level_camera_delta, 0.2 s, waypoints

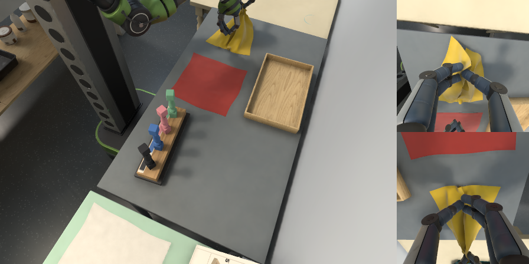R 130 764 915, 6 100 -3, -91 7 41, 0, tips 0 -6 145, 12 5 146, -12 5 146. L 211 764 1087, 6 100 -3, 91 -6 -41, 0, tips 0 6 142, 12 -7 144, -12 -7 144. Base. Camera 841, 0 88 48, 100 0 0

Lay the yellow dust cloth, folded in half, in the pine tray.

R501499500499500500501t500509496i500493497m500493497 L500498499499500500500t500494497i500506498m500506498 B500500500
